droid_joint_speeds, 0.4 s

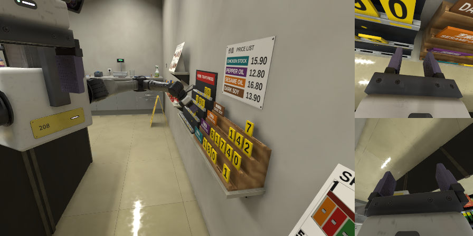R joints 141 41 -123 85 -55 98 -144, 518 -294 421, 0 0 -100, 0 -100 0, 94. L joints 114 93 -114 114 53 -67 60, 466 587 175, 57 36 -74, 53 -85 0, 50. Torso joints 252. Base. Camera 757 -416 454, -35 88 -31, 93 38 2

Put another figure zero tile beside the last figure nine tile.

[0.00, 0.00, 0.00, 0.01, 0.00, -0.01, 0.00, 0.00, 0.13, -0.62, -0.36, 0.03, -0.09, -0.09, 0.70, 0.47, 0.004, 0.000, 0.000, 0.000]
